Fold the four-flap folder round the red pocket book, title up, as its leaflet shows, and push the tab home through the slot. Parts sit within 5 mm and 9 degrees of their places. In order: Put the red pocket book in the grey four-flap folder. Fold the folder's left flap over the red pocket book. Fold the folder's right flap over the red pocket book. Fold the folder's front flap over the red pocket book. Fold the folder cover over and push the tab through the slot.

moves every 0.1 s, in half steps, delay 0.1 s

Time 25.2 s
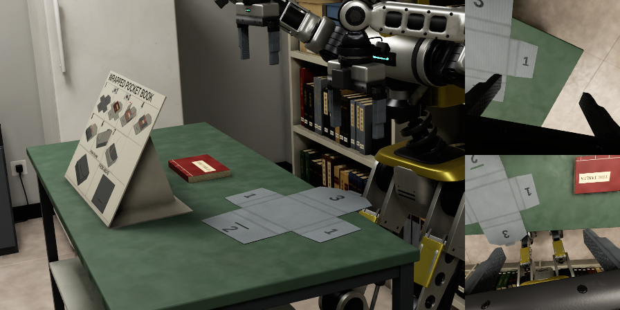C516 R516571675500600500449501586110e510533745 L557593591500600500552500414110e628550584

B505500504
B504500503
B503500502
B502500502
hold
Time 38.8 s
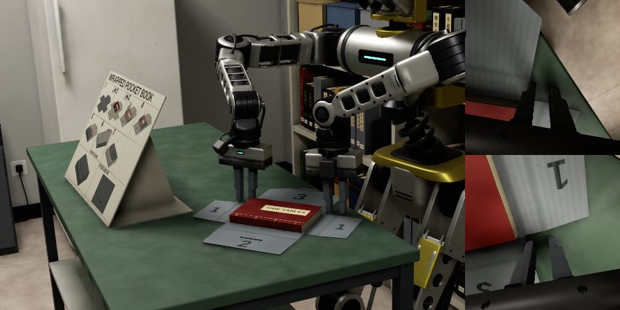C516 R504645649497600501411496546019e501572718 L552645625503600498589496454019e601559585

R482492508 L520488480
R474486510 L527478462502500504540
R466482500498500496500 L511480436504500506500
R460484487496500492540 L487490414504500508500
R460492475494500488540 L473496404504500508500
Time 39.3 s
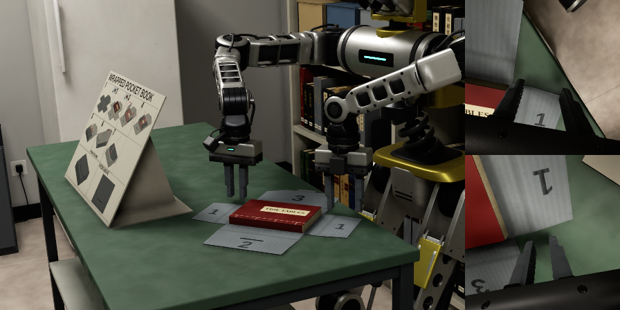C516 R498642650499600500410499544020e500572720 L555642617500600500589500455061e612559582

R464498469494500490529 L471498408504500508500
R476510478 L479510432e506506498
R490522490500500502500 L489524458498500500500e492506500
R496524498 L494524482498500498500e490508500
R500518500 L498518496e492506500
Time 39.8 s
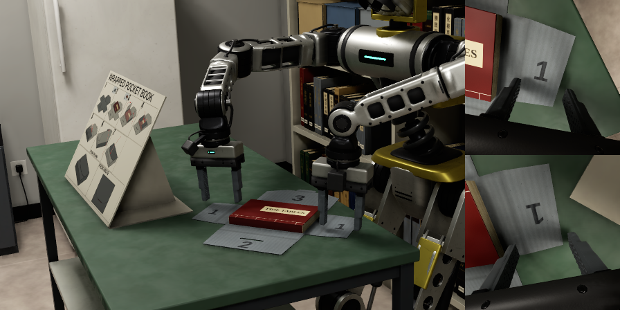C516 R491643644505600497410505544070e502575715 L550644597495600502589505455060e618562580

R500510500 L500510500
hold
R500502500502500500500
hold
hold
